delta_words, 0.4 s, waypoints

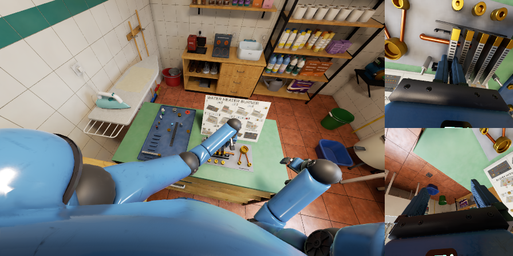R 481 611 185, 30 90 30, -70 -1 71, 94. L 217 769 394, 0 100 0, -98 0 18, 11. Base. Camera 1718, 0 82 57, 100 0 0

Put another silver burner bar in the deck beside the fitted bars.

R right 0 L down 17 tipaway 0 close 11 B500500500
